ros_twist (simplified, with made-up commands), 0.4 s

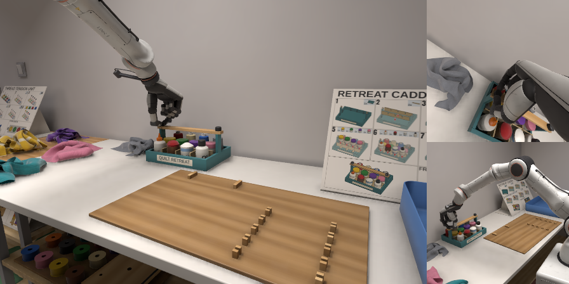R 855 13 116, 1 0 -100, 100 -8 1, 6, tips 24 47 153, 26 84 155, 9 64 89, -15 61 79, -31 59 73. Base. Camera -17 -573 298, 89 38 -23, 39 -92 -1

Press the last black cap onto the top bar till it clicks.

twist: {linear: {x: -0.001, y: -0.001, z: 0.021}, angular: {x: 0.00, y: 0.00, z: 0.00}}
gripper: {position: 0.000}
thumb: {thumb_x: 0.004, thumb_y: -0.001, thumb_z: 0.000}
index: {index_x: 0.000, index_y: 0.000, index_z: 0.000}
middle: {middle_x: 0.000, middle_y: 0.000, middle_z: 0.000}
ring: {ring_x: 0.000, ring_y: 0.000, ring_z: 0.000}
little: {little_x: 0.000, little_y: 0.000, little_z: 0.000}
cmd_vel: {linear: {x: 0.000, y: 0.000}, angular: {z: 0.000}}
